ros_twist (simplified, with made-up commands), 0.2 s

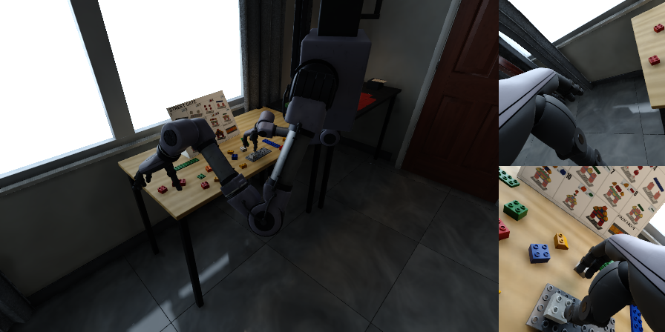R 370 -347 60, 1 0 -100, 85 -52 1, 52, tips 15 13 124, 24 81 126, 5 81 125, -11 40 66, -27 37 59. L 460 340 288, 0 0 -100, -100 0 0, 96, tips 15 12 123, 26 -105 124, 5 -106 125, -16 -106 122, -40 -102 103. Base. Camera 4 895 789, 24 -80 -55, -96 -28 -1

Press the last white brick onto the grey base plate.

right_twist: {linear: {x: 0.148, y: -0.127, z: -0.002}, angular: {x: 0.01, y: -0.01, z: -0.50}}
right_gripper: {position: 0.055}
right_thumb: {thumb_x: 0.000, thumb_y: 0.000, thumb_z: 0.000}
right_index: {index_x: 0.000, index_y: 0.000, index_z: 0.000}
right_middle: {middle_x: 0.000, middle_y: 0.000, middle_z: 0.000}
right_ring: {ring_x: 0.000, ring_y: 0.000, ring_z: 0.000}
right_little: {little_x: 0.000, little_y: 0.000, little_z: 0.000}
left_twist: {linear: {x: 0.000, y: 0.000, z: 0.000}, angular: {x: 0.00, y: 0.00, z: 0.00}}
left_gripper: {position: 0.096}
left_thumb: {thumb_x: 0.000, thumb_y: 0.000, thumb_z: 0.000}
left_index: {index_x: 0.000, index_y: 0.000, index_z: 0.000}
left_middle: {middle_x: 0.000, middle_y: 0.000, middle_z: 0.000}
left_ring: {ring_x: 0.000, ring_y: 0.000, ring_z: 0.000}
left_little: {little_x: 0.000, little_y: 0.000, little_z: 0.000}
cmd_vel: {linear: {x: 0.000, y: 0.000}, angular: {z: 0.00}}
